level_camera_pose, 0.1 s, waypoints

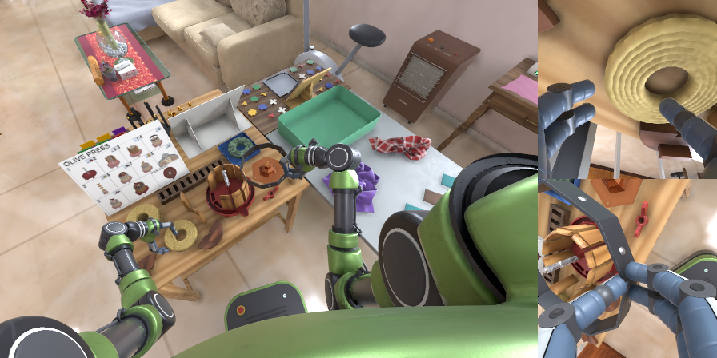R 69 655 425, -31 92 22, 85 37 -38, 0, tips 0 -7 145, 12 7 146, -12 7 146. L -419 938 257, 29 95 -10, 40 -3 92, 57, tips 0 37 145, 12 -36 146, -12 -36 146. Base. Camera 1757, 0 86 51, 100 0 0
R517664356469592522585537462000t500500500i500500500m500500500 L395735314529595490540497592057t500500500i500500500m500500500 B500500500

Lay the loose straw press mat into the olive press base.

R517663356470593522585537462000t500523486i500482490m500483491 L395743314529595490540497592057 B499500501
